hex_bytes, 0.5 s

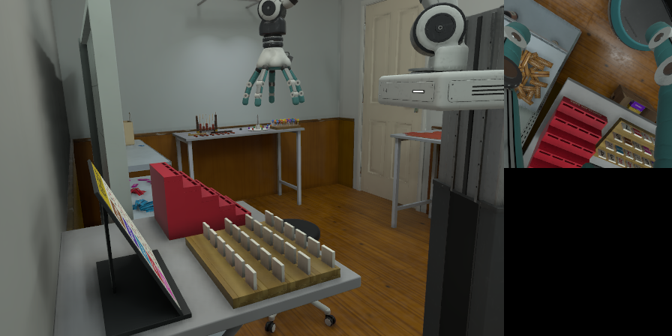R 65 45 1135, 0 100 0, 4 0 -100, 158, tips 0 -90 147, 85 -28 147, 53 73 147, -53 73 147, -85 -28 147. Camera 324, -1 22 98, 100 3 0

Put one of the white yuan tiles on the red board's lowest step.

9BDDA18058067FF97D000800800800800800800800800800800800800800800800
